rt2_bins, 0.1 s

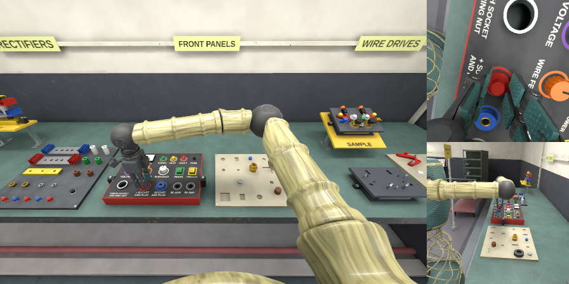R 626 179 886, 0 0 -100, 98 -21 0, 27. Base. Head -12 38. Camera 123 -18 1443, 77 -16 -61, -21 -98 0

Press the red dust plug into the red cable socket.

0 128 128 128 128 128 128 193 128 128 128 128 128
